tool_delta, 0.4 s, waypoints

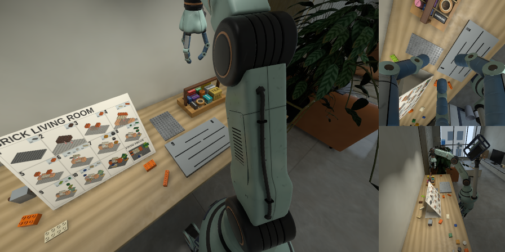R 13 222 572, 0 100 4, 57 4 -82, 45, tips 0 -30 147, 26 15 146, -26 15 147. Base. Head -36 49. Camera 1529, 0 75 66, 100 0 0

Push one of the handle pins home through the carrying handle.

R501499500499499500499t500500500i500500500m501500500 B500565501 E504500
